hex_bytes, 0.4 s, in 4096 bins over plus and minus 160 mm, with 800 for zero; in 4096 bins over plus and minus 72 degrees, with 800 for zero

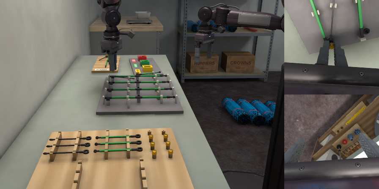R 295 331 1405, 0 100 0, -63 0 -78, 110. L -125 330 1228, 1 100 -1, -33 0 -95, 10. Base. Camera 412, 0 35 94, 100 0 0

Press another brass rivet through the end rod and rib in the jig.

8068037FD8008008000007DB7E18148097F67F0FFF800800800
